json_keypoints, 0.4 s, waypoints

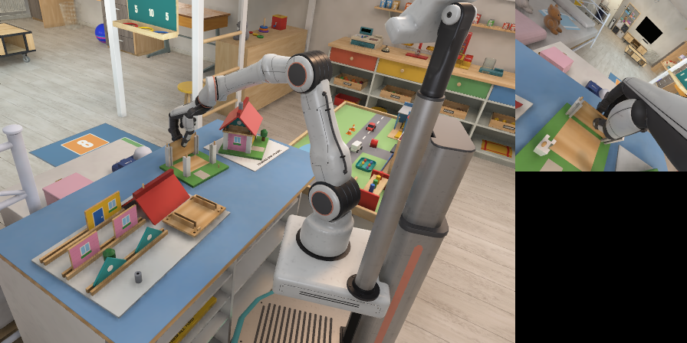R 651 -320 95, 2 -2 -100, 94 -34 3, 0, tips 24 60 175, 31 82 177, 6 80 175, -14 57 94, -31 56 84. Base. Camera 146 918 819, 13 -83 -53, -97 -21 9
{"arm": {"points": [648.2, -317.6, 214.7, 641.6, -316.4, 94.5, 660.4, -323.2, 95.1], "thumb": [23.7, 60.0, 175.1], "index": [31.0, 82.2, 176.6], "middle": [5.8, 80.0, 174.8], "ring": [-14.0, 57.3, 93.5], "little": [-30.6, 55.6, 84.5]}, "base": [0.0, 0.0, 0.000]}

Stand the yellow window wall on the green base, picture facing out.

{"arm": {"points": [647.3, -317.9, 201.7, 641.4, -316.3, 81.5, 660.6, -323.3, 82.2], "thumb": [21.7, 64.0, 174.1], "index": [30.0, 73.2, 173.6], "middle": [5.8, 73.0, 171.8], "ring": [-14.0, 57.3, 93.6], "little": [-30.3, 55.6, 84.5]}, "base": [0.0, 0.3, 0.000]}
